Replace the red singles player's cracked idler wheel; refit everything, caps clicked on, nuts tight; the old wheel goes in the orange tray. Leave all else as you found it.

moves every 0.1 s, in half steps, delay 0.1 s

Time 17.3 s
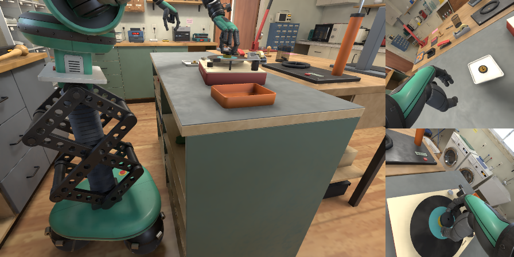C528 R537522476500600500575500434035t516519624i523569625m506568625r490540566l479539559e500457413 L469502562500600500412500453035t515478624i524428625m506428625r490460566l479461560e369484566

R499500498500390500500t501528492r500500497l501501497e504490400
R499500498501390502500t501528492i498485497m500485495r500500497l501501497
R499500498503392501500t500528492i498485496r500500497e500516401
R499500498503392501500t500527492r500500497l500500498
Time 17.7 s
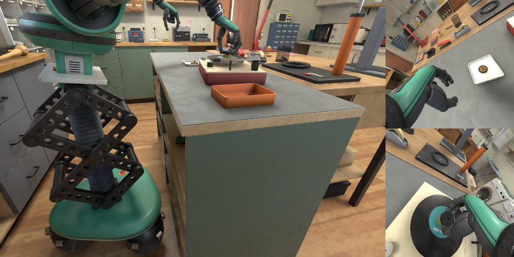C528 R538522476500600499600500508033t517521624i524569626m506568625r490540561l479540555e501455393 L469502562500600500412500453035t515478624i524428625m506428625r490460566l479461560e369484566

R499502498503392501500r500501497l500500498e495530419
R498502497501398502500
R499500496501408502500r500501497l500501498
R501502497501412502500
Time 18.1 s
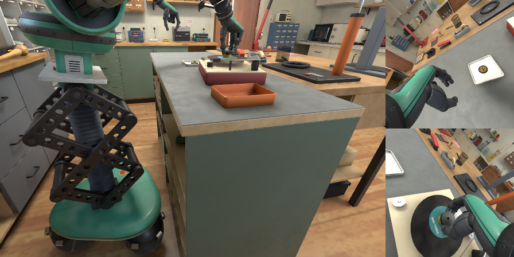C528 R538522476501600499568500574033t516522624i524570625m506569626r490541558l479540553e500460377 L470502562500600500412500453035t515478624i524428625m506428625r490460566l479461560e369484566

R501502497501414502500
R501502497501412502500m499483493r500501499l500501499e516564509
R499502496499404503500
R501502494499396503500
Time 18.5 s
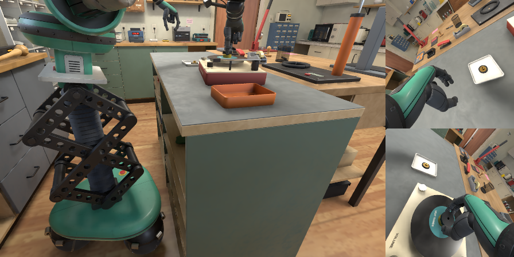C528 R538522476501600500511500599032t516521624i524570625m506569626r490542556l478541551e502470375 L469502563500600500412500453035t515478624i524428625m506428625r490460566l479461560e369484566

R499502496499390503500
R499502496499390503500
R501500494499390503500
R501500494499396503500
